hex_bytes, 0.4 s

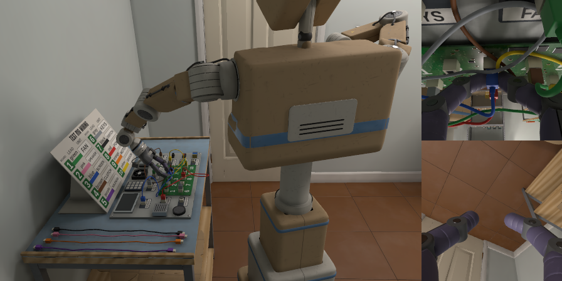R 439 541 1277, -8 98 16, -89 0 -45, 26, tips 0 -21 146, 0 21 147. L -212 730 1165, 66 75 -4, 5 1 100, 5, tips 0 12 145, 0 -10 145. Base. Camera 772, -2 45 89, 100 5 0

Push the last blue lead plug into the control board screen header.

7F780B801800800800CB88008008008008008007E78057C9800800800FFF800800800800800800800800800
